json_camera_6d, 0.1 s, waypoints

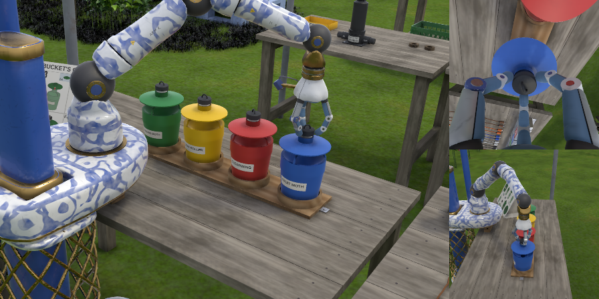R 226 -57 1592, -4 90 43, 75 -26 61, 44, tips 0 -29 146, 26 15 146, -26 15 146. Base. Camera 875, 4 -90 -44
{"arm": {"position": [0.226, -0.057, 1.592], "rotation": [-0.661, -0.348, 0.665, 0.749, -0.260, 0.609], "gripper": 0.044, "thumb": [0.000, -0.029, 0.146], "index": [0.026, 0.015, 0.146], "middle": [-0.026, 0.015, 0.146]}, "base": [0.000, 0.000, 0.000]}

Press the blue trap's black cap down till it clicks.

{"arm": {"position": [0.227, -0.083, 1.581], "rotation": [-0.661, -0.348, 0.665, 0.750, -0.260, 0.609], "gripper": 0.047, "thumb": [0.000, -0.031, 0.146], "index": [0.027, 0.016, 0.146], "middle": [-0.027, 0.015, 0.146]}, "base": [0.000, 0.001, 0.000]}
